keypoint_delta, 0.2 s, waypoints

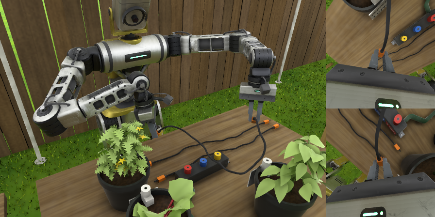R -34 513 696, 23 97 -1, 0 -1 -100, 14. L 317 448 696, 3 99 -14, -93 8 35, 14. Base. Camera 668, 0 51 86, 100 1 0

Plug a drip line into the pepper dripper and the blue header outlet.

R545501492528493474524493502 L507488463502493469478496482 B500500500
